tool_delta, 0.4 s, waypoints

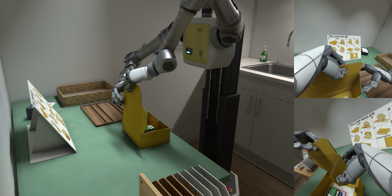R -106 419 1193, 50 43 -75, -82 -5 -57, 51, tips 13 15 134, 25 82 135, 7 82 135, -11 83 131. L -84 324 1120, -33 74 59, 90 6 43, 0, tips 17 -42 133, 24 -55 135, 7 -55 134, -11 -54 130. Base. Camera 1396, 0 33 95, 100 0 0

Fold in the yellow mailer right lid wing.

R502501505496500502489t501506500i500495500m500495500r500495500 L495501507499499499500t505463479i496522489m499510495r500504498 B500500500
